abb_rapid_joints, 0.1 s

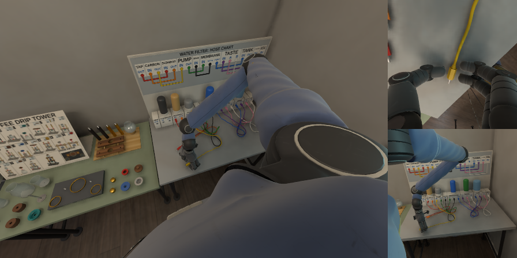R joints 77 47 -124 123 -53 -29 -36, 462 -240 14, 0 5 -100, -97 -24 -1, 26, tips 0 -25 158, 15 24 160, -15 24 160. Torso joints 874. Base. Head -34 52. Camera 119 -50 902, 51 -35 -79, -57 -82 0
MoveAbsJ [77.1,47.5,-124.3,123.2,-52.9,-29.2,-36.5], vmax, fine, tool0;
g_MoveTo 26.3;
Set_thumb [0.0,-25.0,158.3];
Set_index [15.2,23.7,159.7];
Set_middle [-15.2,23.8,160.0];
Set_torso [873.7];
Set_base [0.0,0.0,0.0];
Set_head [-34.4,51.6];

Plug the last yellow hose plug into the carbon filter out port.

MoveAbsJ [76.6,47.4,-124.3,122.7,-52.4,-29.4,-37.0], vmax, fine, tool0;
g_MoveTo 26.4;
Set_index [15.2,24.2,160.1];
Set_middle [-15.2,23.6,159.9];
